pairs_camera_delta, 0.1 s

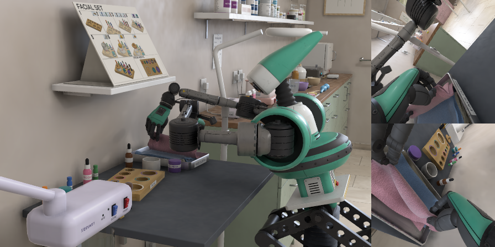R -124 60 2234, -20 86 47, -46 34 -82, 1, tips 16 36 125, 22 51 126, 3 51 126, -13 47 122, -28 49 109. L 35 74 2127, -20 86 46, -45 34 -82, 0, tips 15 -52 119, 21 -68 125, 4 -65 124, -13 -65 122, -28 -67 109. Base. Camera 1343, 2 -98 -18

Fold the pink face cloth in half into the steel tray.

R: position x=-4 y=+7 z=-8 rotation rx=-1.4 ry=-0.1 rz=+0.4 grip=-1 thumb thumb_x=+4 thumb_y=+36 thumb_z=-18 index index_x=-3 index_y=-21 index_z=-10 middle middle_x=+2 middle_y=-10 middle_z=-6 ring ring_x=+0 ring_y=+0 ring_z=+0 little little_x=+0 little_y=+0 little_z=+0 | L: position x=-5 y=+8 z=-8 rotation rx=-0.9 ry=-0.1 rz=+0.6 grip=+1 thumb thumb_x=+3 thumb_y=-16 thumb_z=-10 index index_x=-1 index_y=+14 index_z=-4 middle middle_x=+1 middle_y=+4 middle_z=-2 ring ring_x=+0 ring_y=+0 ring_z=+0 | base forward=+0 left=+0 turn_left=+0.0
